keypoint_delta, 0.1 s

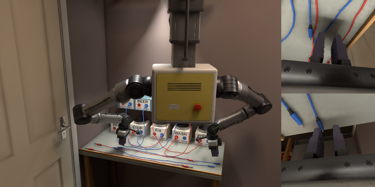R 461 775 1423, 19 98 -8, 37 0 93, 21. L -133 767 1576, -11 99 3, -28 0 -96, 17. Base. Camera 838, 0 26 97, 100 1 0

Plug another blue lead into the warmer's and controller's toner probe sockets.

R500518486501500500501500500 L495519523498500501498500501 B500500500
